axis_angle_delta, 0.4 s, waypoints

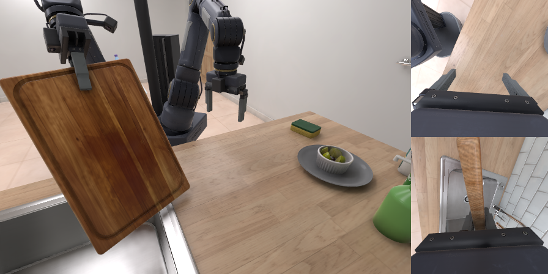R 470 184 1201, 39 39 -83, 33 78 53, 20. L 206 417 1061, 0 0 -100, 33 94 0, 110. Camera 761 567 1318, -80 -31 -52, -35 94 -2

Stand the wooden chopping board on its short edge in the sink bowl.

right position: 2.9 -9.3 1.2; rotation: -0.35 0.23 -0.91 18.8; gripper: 1.0
left position: 0.0 0.0 0.0
